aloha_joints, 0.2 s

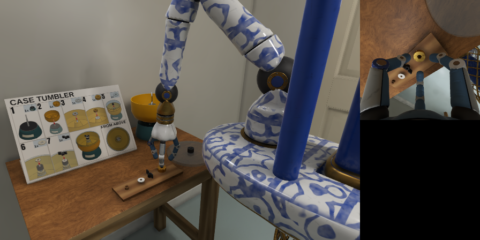R joints -22 40 4 131 -27 6 -144, 371 147 62, 6 2 -100, -96 -27 -6, 46, tips 0 -31 146, 27 16 147, -26 15 146. Torso joints 572. Base. Camera -223 613 510, 68 -63 -36, -67 -74 3
[-0.381, 0.700, 0.067, 2.293, -0.474, 0.101, -2.514, 0.32, 0.000, -0.031, 0.146, 0.027, 0.016, 0.147, -0.026, 0.015, 0.146, 0.572, 0.000, 0.000, 0.000]

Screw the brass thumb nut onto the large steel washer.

[-0.353, 0.794, 0.101, 2.206, -0.480, 0.167, -2.517, 0.30, 0.000, -0.029, 0.146, 0.025, 0.014, 0.147, -0.024, 0.014, 0.146, 0.573, 0.000, 0.000, 0.000]
